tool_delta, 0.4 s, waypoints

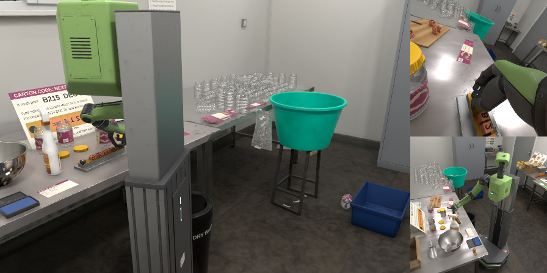R -405 566 1514, -1 97 24, 92 -8 38, 17, tips 16 30 124, 24 62 126, 7 62 124, -10 43 56. Base. Camera 614, 0 33 94, 100 1 0

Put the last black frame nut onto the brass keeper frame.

R502502499506492468499t500499500i500501500m500501500r500499501 B500500500
